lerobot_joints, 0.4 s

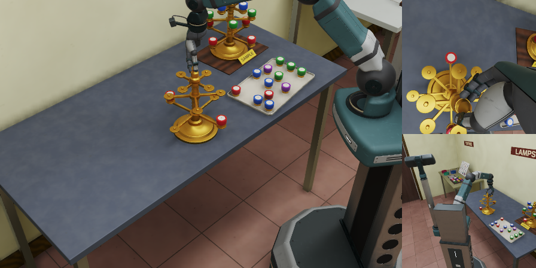R joints 29 37 75 67 59, 580 -249 267, -1 60 -80, 3 -80 -60, 25, tips 13 27 124, 25 64 125, 8 70 126. Torso joints 630. Base. Camera 755 1187 1240, -10 -74 -66, -99 14 0
{"j1.pos": 29.2, "j2.pos": 37.0, "j3.pos": 75.4, "j4.pos": 66.9, "j5.pos": 59.4, "grip.pos": 27, "thumb_x.pos": 13.2, "thumb_y.pos": 26.9, "thumb_z.pos": 124.2, "index_x.pos": 24.6, "index_y.pos": 64.2, "index_z.pos": 125.1, "middle_x.pos": 7.5, "middle_y.pos": 70.5, "middle_z.pos": 125.9, "t1.pos": 630.5, "forward.pos": 0.0, "left.pos": 0.0, "turn_left.pos": 0.0}

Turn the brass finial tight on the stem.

{"j1.pos": 29.2, "j2.pos": 37.2, "j3.pos": 75.0, "j4.pos": 67.9, "j5.pos": 59.7, "grip.pos": 28, "thumb_x.pos": 13.2, "thumb_y.pos": 24.8, "thumb_z.pos": 124.2, "index_x.pos": 24.7, "index_y.pos": 66.2, "index_z.pos": 125.1, "middle_x.pos": 7.6, "middle_y.pos": 72.6, "middle_z.pos": 125.9, "t1.pos": 630.4, "forward.pos": 0.0, "left.pos": 0.0, "turn_left.pos": 0.0}
